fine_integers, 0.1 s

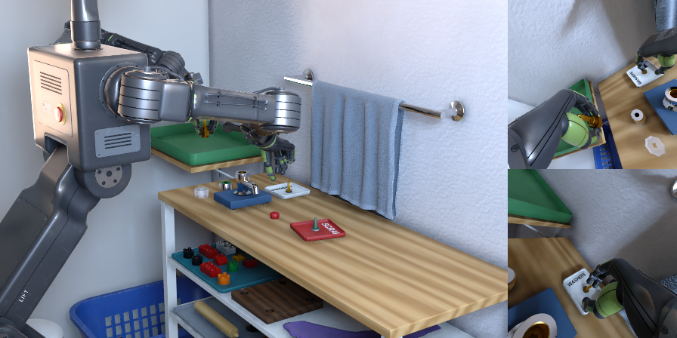R 590 44 69, 19 8 -98, 90 39 20, 26, tips 15 27 124, 23 67 125, 7 67 125, -10 40 66, -21 39 60. L 477 237 174, 0 1 -100, -100 -9 0, 20, tips 15 -29 124, 23 -65 125, 5 -64 126, -10 -43 56, -22 -42 51. Base. Camera -692 -1605 681, 57 78 -28, 81 -59 0
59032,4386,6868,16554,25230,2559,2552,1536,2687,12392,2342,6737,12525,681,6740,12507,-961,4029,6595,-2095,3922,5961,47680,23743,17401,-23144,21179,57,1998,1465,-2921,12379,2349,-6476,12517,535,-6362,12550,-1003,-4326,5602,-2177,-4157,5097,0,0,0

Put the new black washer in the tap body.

60740,4298,6640,16545,25222,2569,2538,1553,2734,12383,2344,6730,12526,653,6676,12471,-963,4028,6594,-2115,3927,5940,47693,23756,17411,-23144,21180,55,556,1561,-4738,11779,2265,-5621,12233,535,-5289,12081,-1029,-4276,5554,-2113,-4080,5126,3,6,3
